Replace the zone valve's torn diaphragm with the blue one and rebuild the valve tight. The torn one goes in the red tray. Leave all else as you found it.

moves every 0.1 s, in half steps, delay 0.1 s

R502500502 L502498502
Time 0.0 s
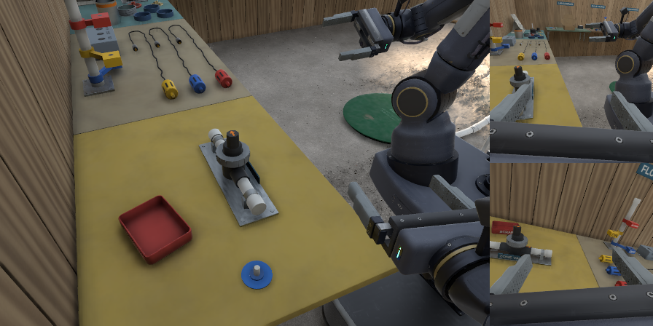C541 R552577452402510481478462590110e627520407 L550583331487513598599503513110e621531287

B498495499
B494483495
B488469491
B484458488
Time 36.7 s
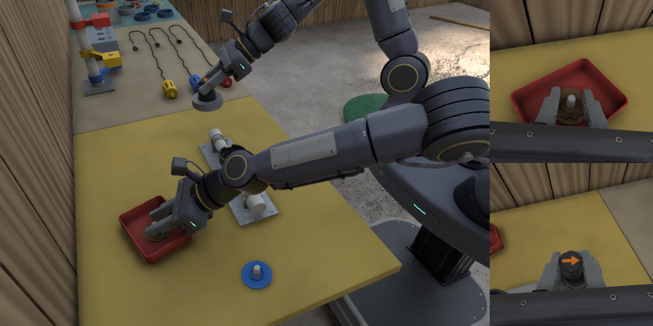C541 R471598431421560483479500598027e572530487 L451632353417556498498500600030e568563339

L504470498
L508464498500500502516
L526470489500498500500
L550476481500496500500
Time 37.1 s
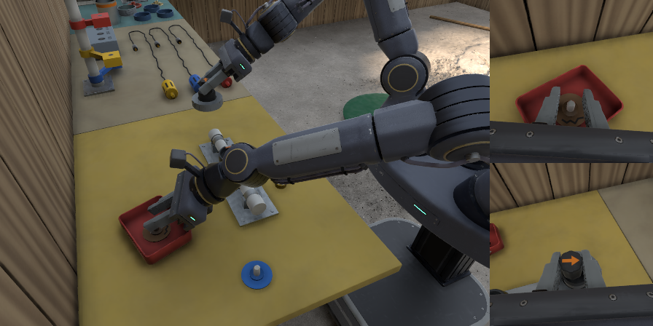C541 R471598431421560483479500598027e572530487 L451626353417556498498500600030e569560337

L575484466500492500500
L593490458500490498500
L605496452500490498500
L607500450500490498500
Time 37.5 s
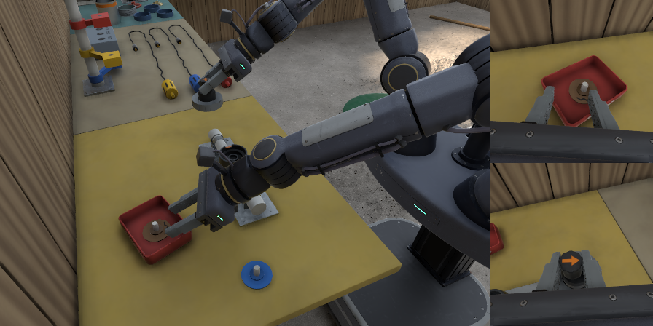C541 R471598431421560483479500598027e572530487 L466623347418556494493501600046e579546337

L605500452502490498500
L603500454502490498500
L599504456500490498500
L591508460500490500500
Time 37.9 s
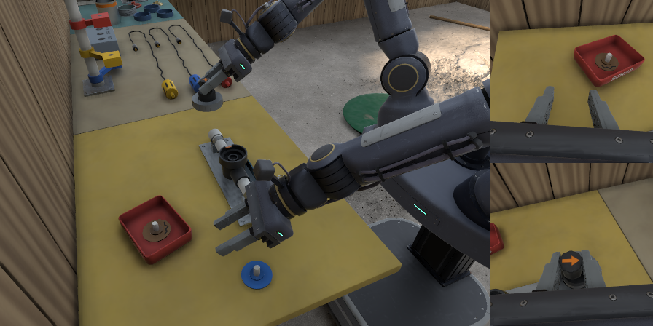C541 R471598431421560483479500598027e572531487 L489623336419557488485500599046e593538324

L569510469500494500500
L546512477500496498500
L522508490
hold
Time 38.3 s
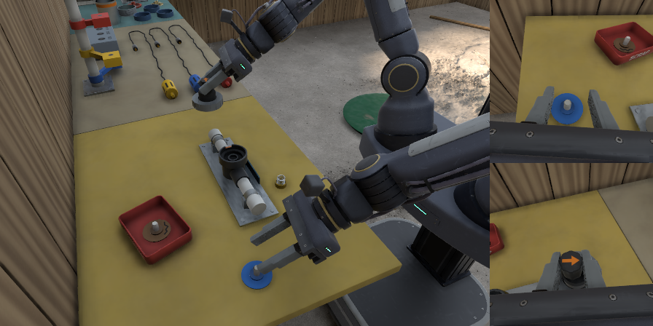C541 R471598431421560483479500598027e572531487 L504625329420558484481500598046e602536317

L502498500
hold
L500500500500500500484
L492512498
L482526496
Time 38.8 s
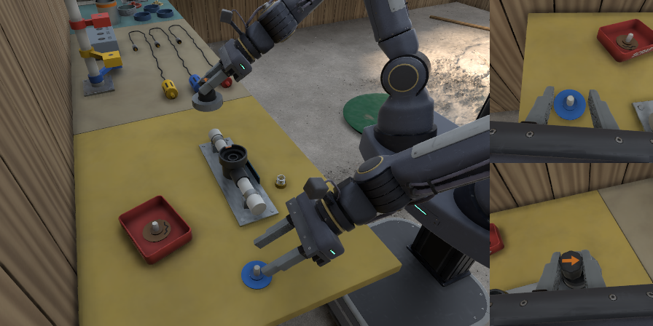C541 R471598431421559483479500598027e572531487 L504626329420558484480500598046e602537317

L484534494
L492534496
L498520500500500502500
L502506500
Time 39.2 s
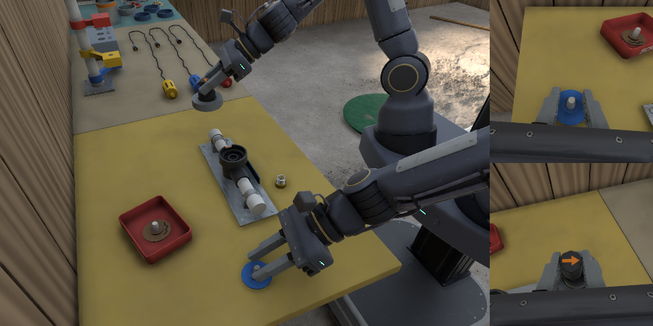C541 R471598431421560483479500598027e572531487 L501632328420558484480500598030e597541315

hold
L502498500500500500476
hold
hold
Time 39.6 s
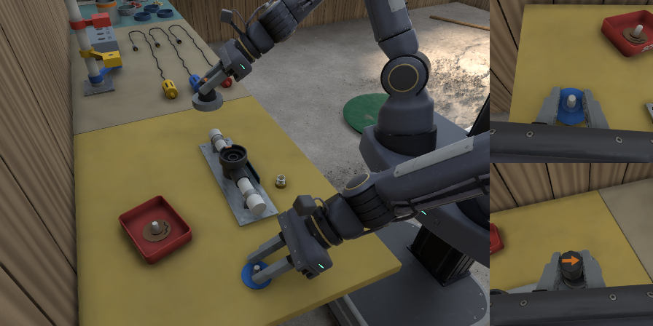C541 R471598431421560483479500598027e572531487 L501633328420558484480500598030e597542314

hold
hold
hold
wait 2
L500476510500502500500
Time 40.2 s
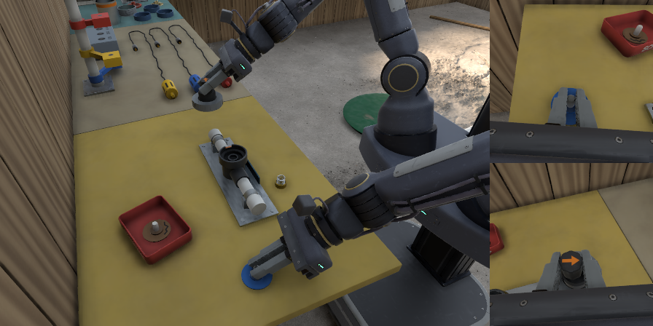C541 R471598431421560483479500598027e572531487 L501633328420558484480500598011e596542314

L499454524500504500500
L493438550500510500500
L488432578500516500500
L484434600500520500500
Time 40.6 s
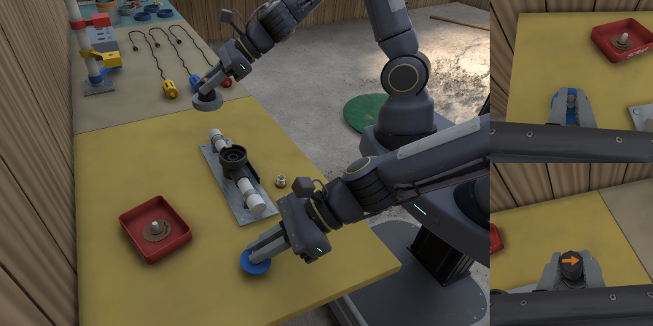C541 R471598431421559484480500598027e572531487 L500625334420558487484500599011e599537319

L482444610500522500500e501472564
L481452618500524500500e493480564
L481456620500524500500
L481466620500524500500
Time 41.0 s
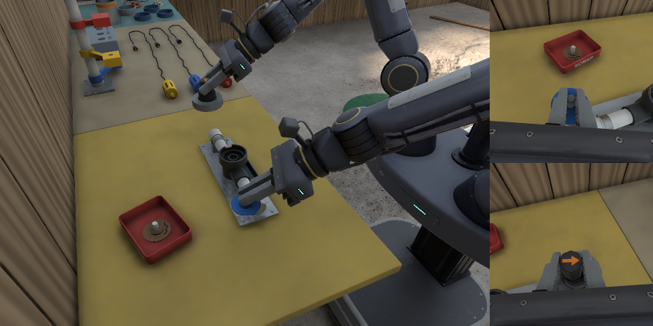C541 R471598431421560484480500598027e572531487 L496613358419558500500500600011e600531332

L481476622500524502500
L483492618500524502500
L484508610502522500500
L490522574502514500500
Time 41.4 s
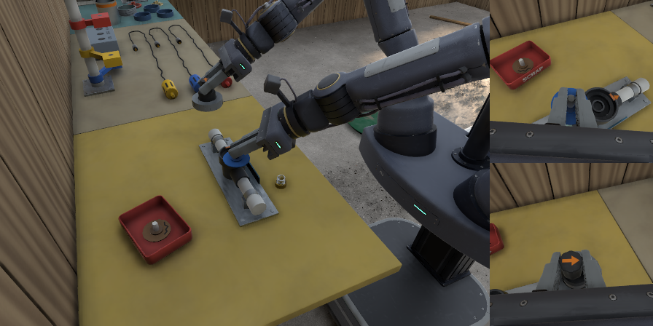C541 R471598431421560484480500598027e572531487 L491608384420558515518501598011e595531343

L497530540500508500500
L500520514500504500500
hold
hold
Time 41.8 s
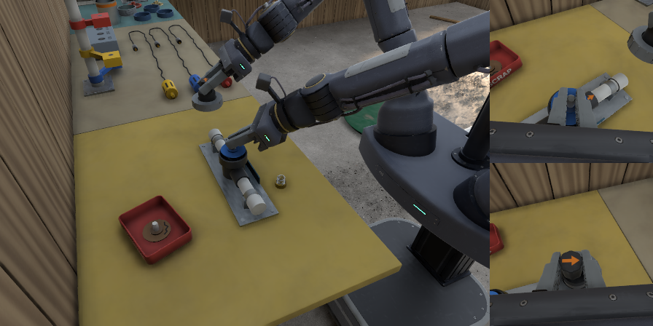C541 R471598431421560483479500598027e572531487 L489613396421558521526500597011e589535347

hold
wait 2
L502500498
L502502496
L502504496
